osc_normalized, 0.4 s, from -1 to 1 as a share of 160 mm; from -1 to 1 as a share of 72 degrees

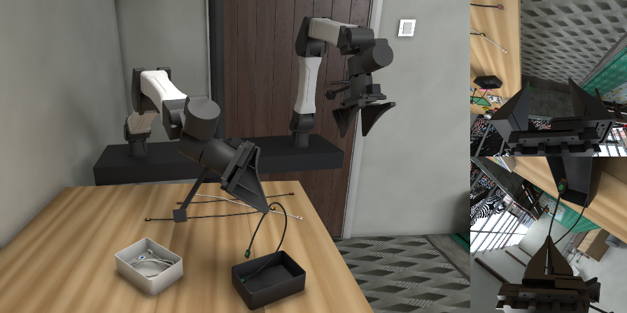R 681 -6 953, 44 80 -40, -84 22 -50, 1. L 399 320 1002, 37 2 -93, -24 97 -7, 75. Camera 1192 -143 1249, -93 16 -34, 17 99 0

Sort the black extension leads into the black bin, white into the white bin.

[0.032, 0.196, -0.155, 0.113, 0.120, -0.089, 1.00, 0.000, 0.000, 0.000, 0.000, 0.000, 0.000, -1.00]
